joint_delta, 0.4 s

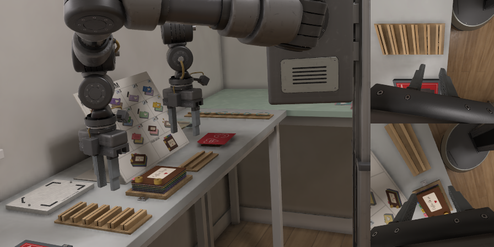R joints 102 13 -112 124 -67 -1 134, 397 -102 140, 1 1 -100, -91 42 0, 70. L joints 106 36 -125 112 -62 2 -133, 482 279 123, 0 0 -100, -90 44 0, 32. Torso joints 762. Base. Camera 42 1255 499, 24 -94 -24, -97 -23 -8

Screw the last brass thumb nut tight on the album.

R505513500513498502482500 L500499500500500500501500 B500500500
